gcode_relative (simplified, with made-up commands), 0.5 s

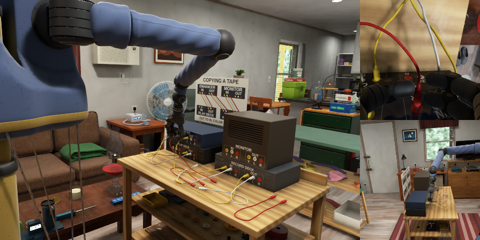R 859 -4 919, 20 25 -95, 18 94 28, 12, tips 0 -19 158, 15 17 160, -15 16 159. Base. Camera -414 -1041 1319, 77 61 -18, 62 -78 3

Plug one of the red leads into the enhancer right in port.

G91 G1 X0.4 Y-0.5 Z-0.7 A0.0 B0.1 C0.1 S5.5
M100 (thumb) 0.0 2.5 -0.3
M100 (index) 0.0 -8.1 0.3
M100 (middle) 0.0 -2.5 -0.4
